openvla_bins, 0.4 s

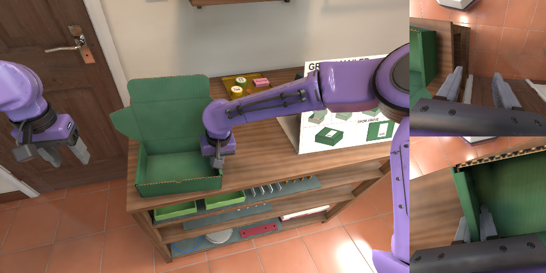R 36 89 643, 0 67 75, -99 9 -8, 14. L -328 54 489, 0 67 75, -99 10 -8, 56. Base. Head -7 48. Camera 558, 0 -67 -74

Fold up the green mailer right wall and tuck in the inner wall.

125 121 133 128 128 128 11 128 128 128 128 128 128 151 128 128 128 128 128
